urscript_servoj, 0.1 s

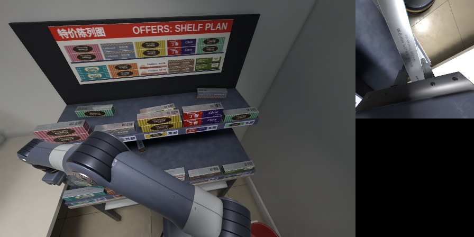R joints -62 65 43 -1 75 -11, 349 548 197, -1 -5 -100, -96 28 -1, 35. Torso joints 579. Base. Head -10 46. Camera 20 142 840, 69 -12 -72, -17 -99 0
servoj([-1.0904, 1.1281, 0.7473, -0.0158, 1.3125, -0.1943])
rq_move(174)
set_torso([0.579])
set_base([0.000, 0.000, 0.0000])
set_head([-0.1705, 0.7992])

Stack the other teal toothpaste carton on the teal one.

servoj([-1.1155, 1.2737, 0.5755, -0.0091, 1.3048, -0.3194])
rq_move(255)
set_base([0.000, 0.000, 0.0001])
